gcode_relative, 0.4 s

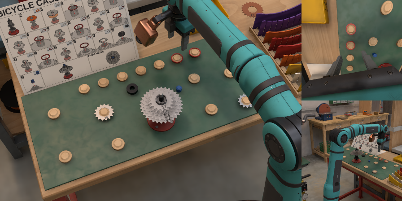R 704 130 113, -1 0 -100, -92 -39 1, 59. Camera -157 408 1143, 53 -11 -84, -24 -97 -2

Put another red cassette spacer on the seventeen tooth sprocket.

G91 G1 X2.8 Y-0.6 Z-56.4
